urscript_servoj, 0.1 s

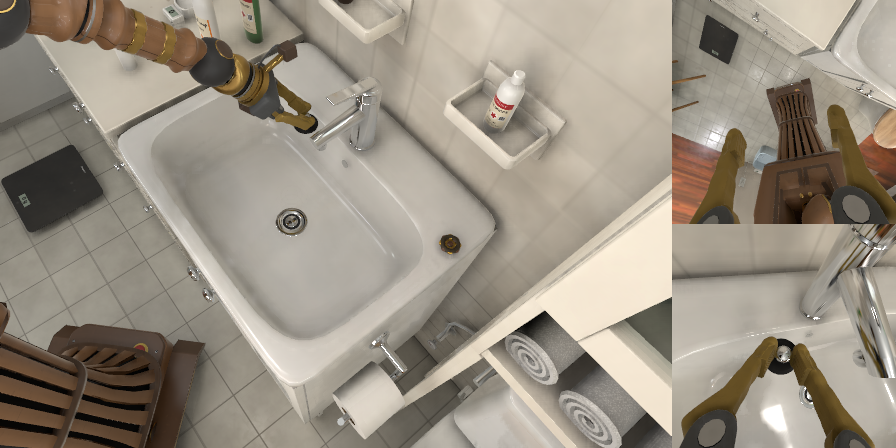R joints 113 -3 -34 84 -24 -12 87, 553 -534 192, 24 -63 -74, -94 -34 -1, 18. L joints 151 -7 39 85 -14 -68 43, 430 -11 418, 0 1 -100, 0 -100 -1, 100. Torso joints 410. Camera -17 -640 864, 46 2 -89, 12 -99 3
servoj([1.9715, -0.0461, -0.5971, 1.4642, -0.4123, -0.2077, 1.5174]) # right
rq_move(209) # right
servoj([2.6441, -0.1290, 0.6831, 1.4816, -0.2472, -1.1927, 0.7559]) # left
rq_move(0) # left
set_torso([0.410])

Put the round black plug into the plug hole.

servoj([1.9011, -0.1495, -0.6335, 1.5849, -0.3551, -0.2316, 1.7454]) # right
rq_move(251) # right
servoj([2.6408, -0.1304, 0.6816, 1.4899, -0.2488, -1.1797, 0.7576]) # left
set_torso([0.414])
